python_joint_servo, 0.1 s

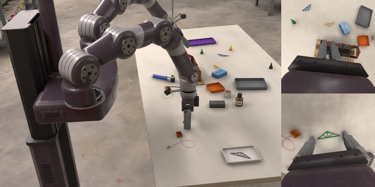R joints -39 75 4 73 0 29 47, 428 107 813, -1 -1 -100, 15 99 -1, 90. L joints 57 64 13 58 64 35 76, 493 636 956, 65 4 -76, 7 -100 0, 15. Torso joints 802. Base. Camera 272 -1141 1660, -3 87 -49, 100 0 -6
right.servo_j([-0.676, 1.316, 0.072, 1.267, -0.001, 0.501, 0.826])
right.gripper.move(0.090)
left.servo_j([0.988, 1.119, 0.233, 1.008, 1.110, 0.615, 1.333])
left.gripper.move(0.015)
torso.move(0.802)
base.move(0.000, 0.000, 0.000)

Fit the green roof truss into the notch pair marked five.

right.servo_j([-0.674, 1.316, 0.074, 1.268, -0.001, 0.497, 0.824])
left.servo_j([0.987, 1.120, 0.232, 1.007, 1.109, 0.615, 1.334])
